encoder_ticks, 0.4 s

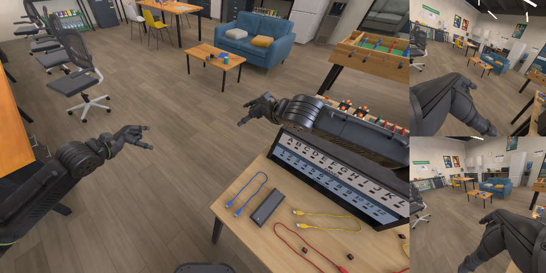R joints 67 59 -69 121 43 -54 106, 553 -129 384, 24 66 -71, 94 -34 0, 61, tips 13 -11 103, 13 88 104, 5 37 63, -9 34 56, -18 33 50. L joints 3 55 -11 127 45 -40 83, 496 192 332, 29 -80 -52, -94 -34 0, 56, tips 13 9 104, 13 -84 105, 5 -37 62, -8 -34 55, -18 -33 50. Torso joints 922. Base. Head 0 48. Camera 133 1 741, 67 0 -75, 0 -100 0
2809,2714,1266,3426,2538,1433,3251,61,13,-11,103,13,88,104,5,37,63,-9,34,56,-18,33,50,2081,2676,1920,3497,2563,1589,2990,56,13,9,104,13,-84,105,5,-37,62,-8,-34,55,-18,-33,50,922,0,0,2048,2048,2595

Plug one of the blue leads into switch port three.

2809,2714,1266,3426,2538,1433,3251,61,13,-10,103,13,89,104,5,37,62,-9,34,56,-18,33,50,2044,2537,1817,3538,2338,1504,2999,30,13,-13,105,13,-68,105,5,-37,62,-9,-34,55,-18,-33,51,922,0,0,2048,2047,2595
